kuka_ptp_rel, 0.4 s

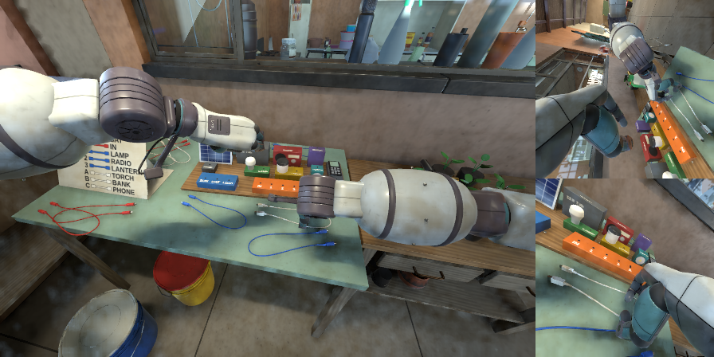R joints 106 39 -94 124 37 -90 98, 648 -55 49, 0 0 -100, 98 -19 0, 9, tips 24 37 133, 26 79 135, 9 54 93. L joints 124 68 -87 135 65 -37 -19, 645 122 306, 72 -5 -69, -5 99 -13, 11, tips 21 -36 153, 23 -80 155, 9 -55 93. Torso joints 395. Base. Camera 233 11 573, 75 10 -66, 14 -99 0

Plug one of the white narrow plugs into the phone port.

R: PTP_REL {A1 -2.42, A2 -1.27, A3 -1.25, A4 -1.76, A5 -3.54, A6 0.02, A7 1.73}
R: GRIP(9.2)
L: PTP_REL {A1 0.07, A2 -0.03, A3 0.05, A4 0.07, A5 -0.03, A6 -0.10, A7 0.10}
